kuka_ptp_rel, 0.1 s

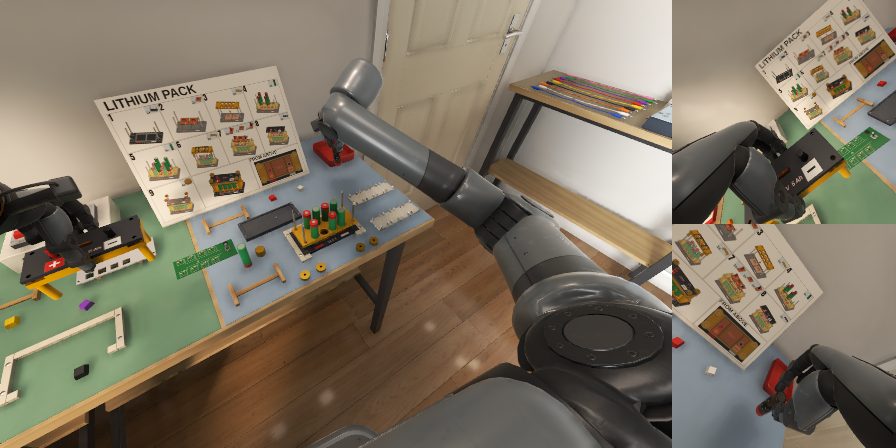R joints 45 50 -29 98 34 -79 30, 696 -277 141, 12 -19 -97, 99 8 10, 4, tips 16 32 123, 25 61 125, 6 45 63, -13 42 57. L joints 106 94 -94 120 -101 65 -119, 513 216 181, 1 1 -100, -99 -14 -1, 54, tips 18 -10 124, 27 -81 125, 6 -81 124, -14 -43 56. Torso joints 551. Base. Camera 124 -32 504, 63 -27 -73, -40 -92 0

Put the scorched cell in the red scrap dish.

R: PTP_REL {A1 2.40, A2 -1.80, A3 -1.89, A4 -6.02, A5 -2.99, A6 1.99, A7 0.99}
R: GRIP(0.0)
L: GRIP(39.8)
